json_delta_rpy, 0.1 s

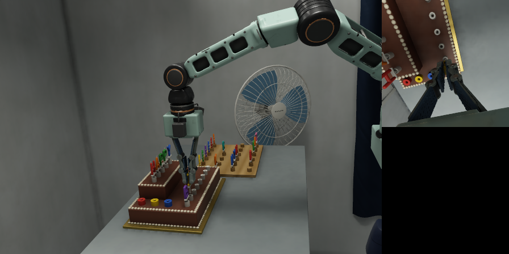R 609 198 130, 0 1 -100, -100 0 0, 6. Base. Camera 302 1108 539, 29 -92 -27, -96 -28 -8

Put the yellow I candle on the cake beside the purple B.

{"arm": {"position": {"x": -0.1, "y": 0.2, "z": -2.1}, "grip": 0.00}}
